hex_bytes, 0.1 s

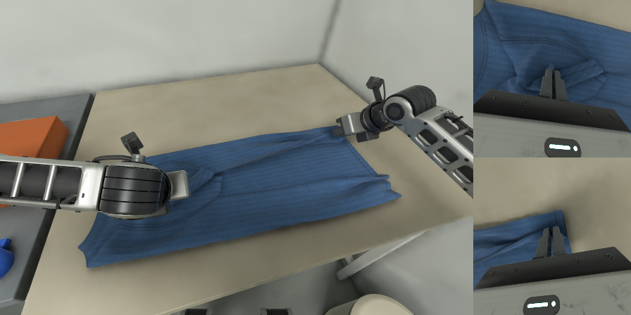R 297 392 451, -13 81 57, 97 0 22, 6. L -153 386 251, -13 83 54, 97 0 22, 3. Base. Head 0 48. Camera 857, 0 74 67, 100 0 0

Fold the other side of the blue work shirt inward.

83A7FF7F58037F3802EEA8877F87E17F07E0809FED800800800800800
